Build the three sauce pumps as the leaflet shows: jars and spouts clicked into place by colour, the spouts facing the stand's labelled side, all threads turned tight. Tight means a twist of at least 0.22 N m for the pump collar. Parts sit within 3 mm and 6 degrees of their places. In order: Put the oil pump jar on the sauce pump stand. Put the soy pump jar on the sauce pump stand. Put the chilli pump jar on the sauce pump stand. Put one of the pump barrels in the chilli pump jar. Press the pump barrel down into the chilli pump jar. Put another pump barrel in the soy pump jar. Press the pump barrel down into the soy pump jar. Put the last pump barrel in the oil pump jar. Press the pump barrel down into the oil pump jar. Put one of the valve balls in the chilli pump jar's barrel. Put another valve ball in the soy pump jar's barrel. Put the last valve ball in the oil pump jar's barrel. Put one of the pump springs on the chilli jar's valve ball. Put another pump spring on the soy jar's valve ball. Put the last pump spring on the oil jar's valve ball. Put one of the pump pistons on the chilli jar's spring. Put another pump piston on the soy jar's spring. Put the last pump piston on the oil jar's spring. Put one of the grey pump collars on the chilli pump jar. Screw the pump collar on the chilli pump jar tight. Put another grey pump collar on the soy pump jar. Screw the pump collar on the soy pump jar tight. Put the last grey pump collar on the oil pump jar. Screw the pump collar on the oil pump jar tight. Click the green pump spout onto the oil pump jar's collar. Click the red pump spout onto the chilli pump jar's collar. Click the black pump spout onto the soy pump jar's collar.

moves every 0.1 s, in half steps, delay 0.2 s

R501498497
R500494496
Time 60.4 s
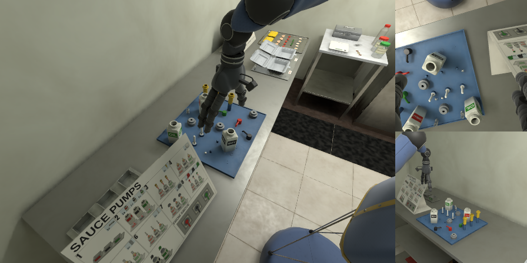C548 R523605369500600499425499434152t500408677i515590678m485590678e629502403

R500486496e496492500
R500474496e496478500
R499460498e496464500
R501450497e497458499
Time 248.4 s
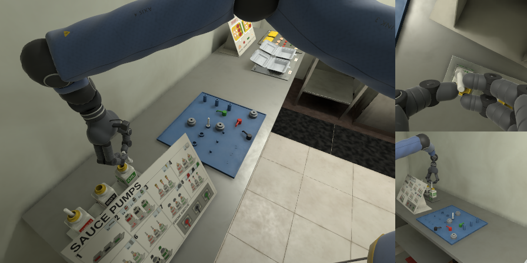C548 R433630338516599495478498403002t500486659i515511661m485510660e524518352

R439504434e436520372
R454516450500500500500e455522397
R475520473e472520436
R493522490e485518472
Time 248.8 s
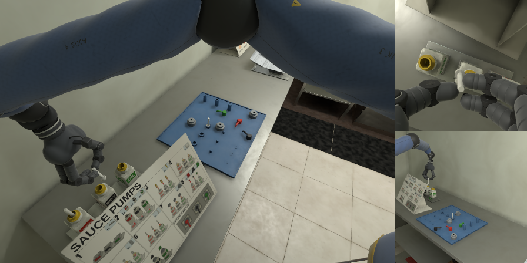C548 R418630323518598495478499403002t500486659i515511661m485510660e511520327

R503514500
hold
hold
hold
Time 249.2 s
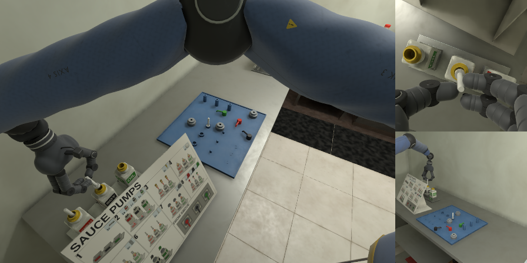C548 R416634321518598495478499402002t500486659i515511661m485510660e510521324

hold
hold
R504500498
R506500499
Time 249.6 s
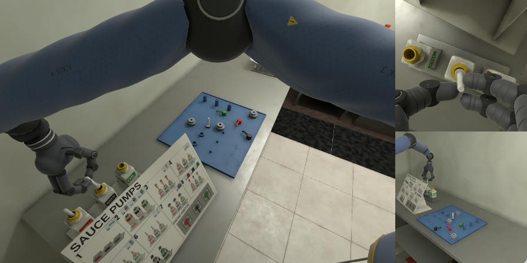C548 R416634321518598495478499402002t500486659i515511661m485510660e511521325

hold
hold
hold
R502502497498500496500
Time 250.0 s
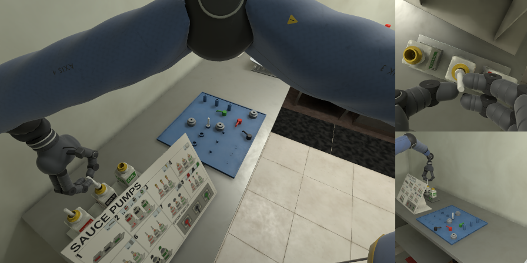C548 R416634321518598495478499402002t500486659i515511661m485510660e511521326

R502506497497500493500
R502508497498500496500
R502508497
R506506499
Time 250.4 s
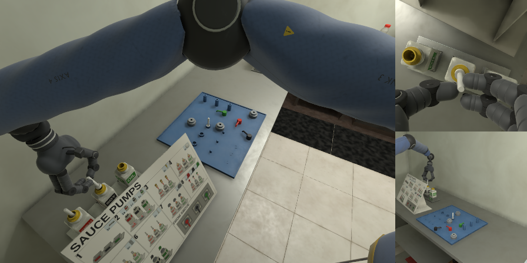C548 R416635321521598493478498402002t500486659i515511661m485510660e509523322

R504504498
R500500497
R497500498
R501502498502500504500
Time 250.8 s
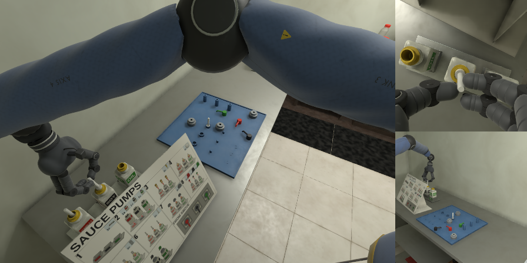C548 R416636321520598493478498402002t500486659i515511661m485510660e509524322

R508502499502500511500
R514500500500500517500
R516500499499500522500
R514506498499500522500
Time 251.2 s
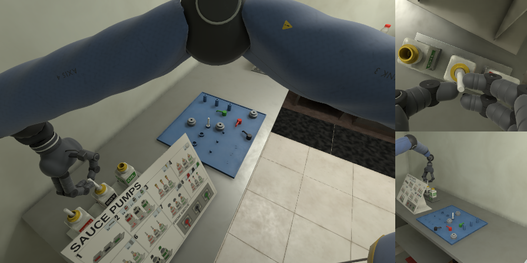C548 R416637321514599494478497402002t500486659i515511661m485510660e513521332

R509510494501500520500
R503512495
R501510496
hold
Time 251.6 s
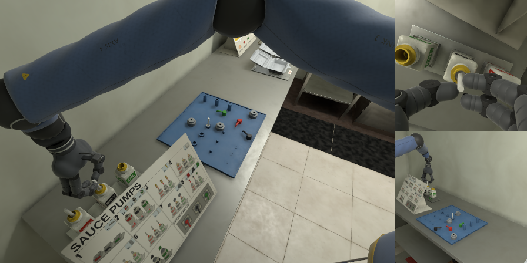C548 R418640321502600495479495402002t500486659i515511661m485510660e520520347

hold
hold
hold
R502498497i500499500
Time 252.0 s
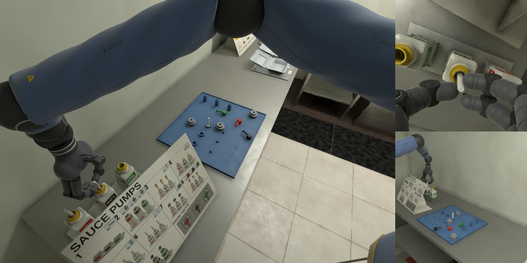C548 R418641321502600494479495402002t500486659i515511661m485510660e520520347

Rt500499500i500501500m500501500
Rt500497500i500502500m500503500
Rt500496500i500504500m500504500
Rt500495500i500505500m500505500
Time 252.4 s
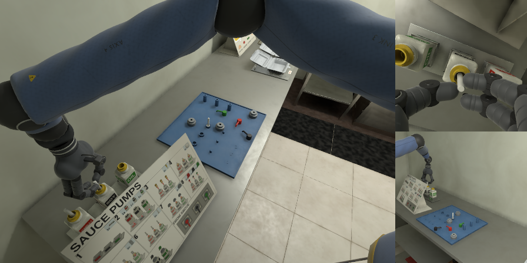C548 R418641321502600494479495402004t500484659i515512661m485511660e520520347

Rt500495500i500508500m500508500
Rm500507500
hold
hold
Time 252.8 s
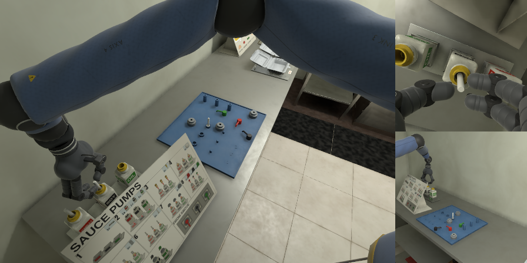C548 R418641321502600494479495402018t500479659i515519661m485518660e520520347

Ri500500499
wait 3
R501494498
R501480498
R503462500
R509450504
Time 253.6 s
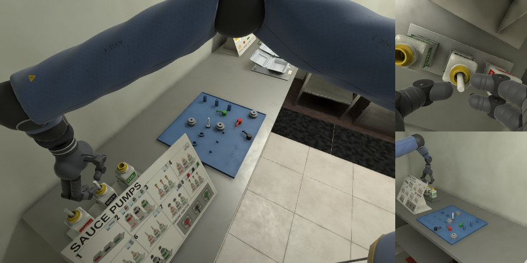C548 R418640321502600494479495402020t500478659i515520660m485520660e521520347

R518448516
R542464542
R565484568
R581502587500500500500e562488585
